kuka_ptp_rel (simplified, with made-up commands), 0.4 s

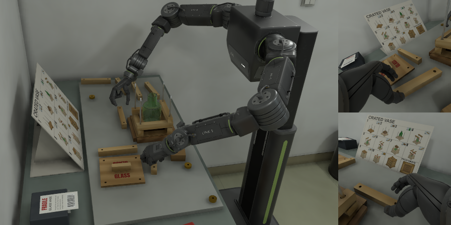R joints 80 49 -118 89 47 -13 85, 574 -186 915, -1 48 -88, 100 1 -1, 39, tips 13 13 105, 20 65 106, 5 65 105, -8 34 55, -18 33 50. L joints 79 60 -116 98 63 -15 51, 515 230 913, -7 -35 -93, -98 21 0, 36, tips 12 -15 105, 20 -64 105, 6 -64 106, -8 -34 56, -18 -33 50. Torso joints 829. Base. Camera 770 1274 1788, -24 -82 -53, -97 25 5

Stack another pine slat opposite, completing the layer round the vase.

R: PTP_REL {A1 -0.10, A2 -0.19, A3 0.11, A4 -0.23, A5 0.05, A6 -0.06, A7 -0.17}
R: GRIP(39.5)
L: PTP_REL {A1 0.07, A2 -0.08, A3 -0.11, A4 -0.12, A5 0.21, A6 0.07, A7 -0.14}
L: GRIP(36.2)
